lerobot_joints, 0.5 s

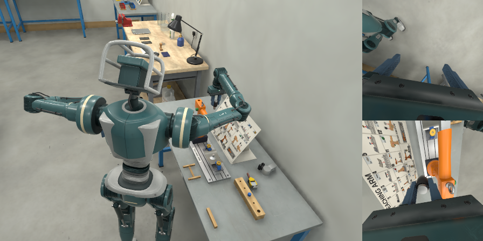R joints 87 54 -76 82 86 -101 -2, 520 -346 1098, 1 0 -100, -50 86 0, 29. L joints 71 85 -96 129 72 -71 2, 300 343 930, 0 0 -100, 71 70 0, 110. Torso joints 482. Base. Camera -776 -307 1956, 78 10 -62, 17 -99 5
{"right_j1.pos": 86.5, "right_j2.pos": 53.7, "right_j3.pos": -75.7, "right_j4.pos": 82.4, "right_j5.pos": 86.2, "right_j6.pos": -100.6, "right_j7.pos": -2.2, "right_grip.pos": 26, "left_j1.pos": 70.7, "left_j2.pos": 85.3, "left_j3.pos": -96.4, "left_j4.pos": 129.0, "left_j5.pos": 71.9, "left_j6.pos": -71.1, "left_j7.pos": 1.5, "left_grip.pos": 100, "t1.pos": 481.9, "forward.pos": 0.0, "left.pos": 0.0, "turn_left.pos": 0.0}

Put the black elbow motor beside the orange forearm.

{"right_j1.pos": 92.7, "right_j2.pos": 36.5, "right_j3.pos": -77.9, "right_j4.pos": 70.3, "right_j5.pos": 87.4, "right_j6.pos": -102.9, "right_j7.pos": -21.8, "right_grip.pos": 1, "left_j1.pos": 70.8, "left_j2.pos": 85.4, "left_j3.pos": -96.4, "left_j4.pos": 129.1, "left_j5.pos": 71.9, "left_j6.pos": -71.2, "left_j7.pos": 1.6, "left_grip.pos": 100, "t1.pos": 481.5, "forward.pos": 0.0, "left.pos": 0.0, "turn_left.pos": 0.0}
